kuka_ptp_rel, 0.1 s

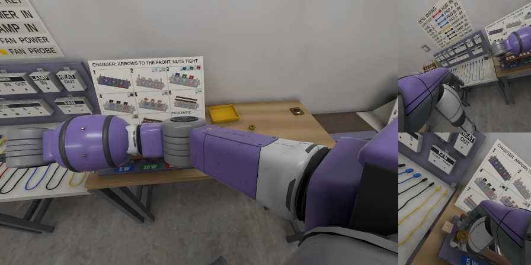R joints 87 -8 -74 68 19 -101 95, 556 99 72, 0 0 -100, 86 -51 0, 18, tips 13 30 124, 24 62 125, 6 64 125, -10 43 56. L joints 125 116 -46 138 112 -95 27, 240 360 378, 0 0 -100, -100 0 0, 96, tips 15 12 123, 21 -106 124, 4 -106 125, -13 -107 122. Torso joints 442. Base. Head -32 49. Camera 148 -41 503, 56 -35 -75, -53 -85 0

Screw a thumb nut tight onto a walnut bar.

R: PTP_REL {A1 1.00, A2 -0.95, A3 -1.05, A4 -2.14, A5 1.82, A6 -0.55, A7 2.83}
R: GRIP(2.9)
L: PTP_REL {A1 -0.01, A2 0.07, A3 -0.15, A4 0.04, A5 -0.06, A6 0.09, A7 -0.05}
